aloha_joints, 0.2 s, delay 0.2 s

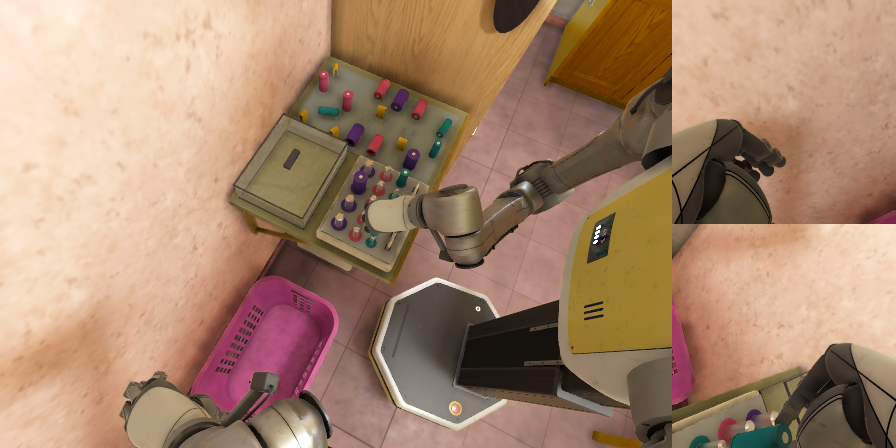R joints 1 12 -53 127 -25 -93 18, 425 -87 181, 14 -32 -94, 91 40 0, 9, tips 15 32 134, 17 66 135, 7 48 68, -11 46 60. L joints 24 50 -11 129 41 -98 41, 579 345 380, 0 0 -100, -100 0 0, 104, tips 9 10 133, 25 -112 135, 6 -113 135, -11 -113 131. Torso joints 909. Base. Camera 426 245 950, 10 -36 -93, -93 -35 3
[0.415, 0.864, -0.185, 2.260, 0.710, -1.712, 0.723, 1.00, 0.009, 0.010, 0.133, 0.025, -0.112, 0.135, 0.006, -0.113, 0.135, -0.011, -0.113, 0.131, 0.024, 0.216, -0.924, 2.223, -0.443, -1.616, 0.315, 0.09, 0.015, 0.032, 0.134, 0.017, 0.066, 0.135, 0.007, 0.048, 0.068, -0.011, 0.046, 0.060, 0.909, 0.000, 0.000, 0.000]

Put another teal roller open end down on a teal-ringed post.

[0.414, 0.864, -0.185, 2.260, 0.710, -1.711, 0.723, 1.00, 0.009, 0.010, 0.133, 0.025, -0.112, 0.135, 0.006, -0.113, 0.135, -0.011, -0.113, 0.131, 0.010, 0.212, -0.933, 2.199, -0.450, -1.593, 0.329, 0.00, 0.016, 0.045, 0.131, 0.019, 0.054, 0.131, 0.007, 0.048, 0.068, -0.011, 0.046, 0.060, 0.909, 0.000, 0.000, 0.000]
